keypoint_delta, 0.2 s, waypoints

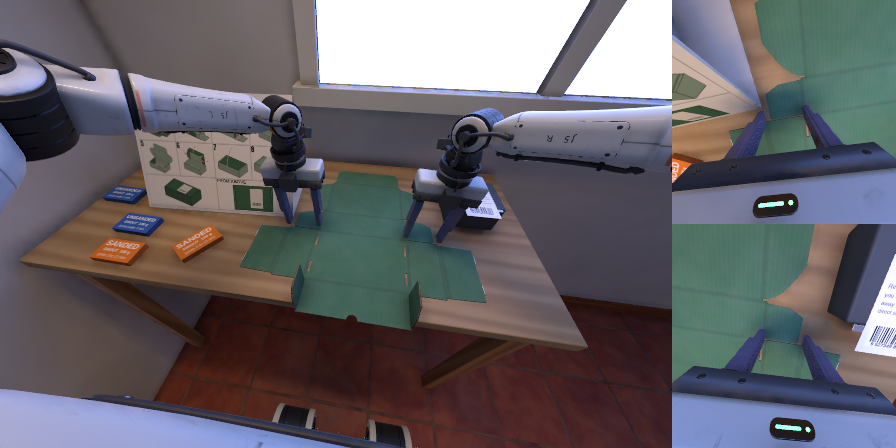R 217 424 361, -6 100 -1, 99 6 -16, 70. L -84 422 411, 6 100 -2, 98 -6 -16, 70. Base. Head 8 47. Camera 1245, 0 73 68, 100 0 0

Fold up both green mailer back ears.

R500508499499499504499500504 L500508499501501503501501503 B500500500
